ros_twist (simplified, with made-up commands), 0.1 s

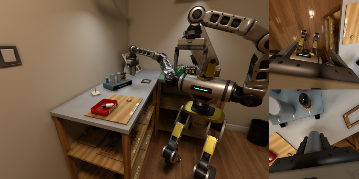R 84 -581 142, 0 -1 -100, -100 -1 0, 40. L 276 -43 301, 0 0 -100, 0 -100 0, 110. Base. Camera 879 150 408, -69 -62 -37, -66 75 -1

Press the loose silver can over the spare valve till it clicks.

right_twist: {linear: {x: 0.000, y: -0.158, z: 0.126}, angular: {x: 0.00, y: 0.00, z: 0.00}}
right_gripper: {position: 0.030}
left_twist: {linear: {x: 0.000, y: 0.000, z: 0.000}, angular: {x: 0.00, y: 0.00, z: 0.00}}
left_gripper: {position: 0.110}
cmd_vel: {linear: {x: 0.000, y: 0.000}, angular: {z: 0.00}}
